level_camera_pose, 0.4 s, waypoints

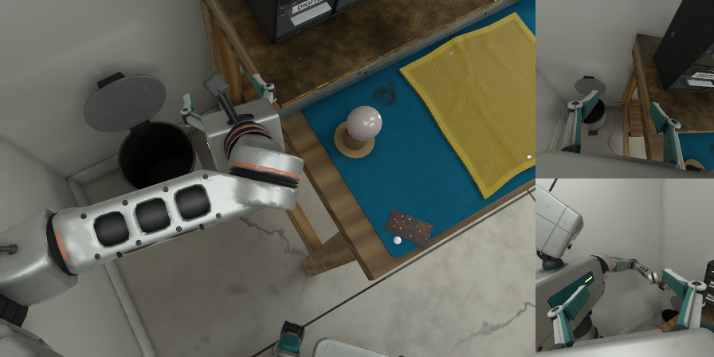R 424 222 -22, -100 8 -6, -6 -7 100, 144. L -55 618 326, -24 63 74, 95 -1 32, 106. Camera 1602, 3 96 28, 100 -3 0
R606556245400508494494493600144 L486655331476563574595499532106

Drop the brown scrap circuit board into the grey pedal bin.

R606555245 L521655307494562578600498510106
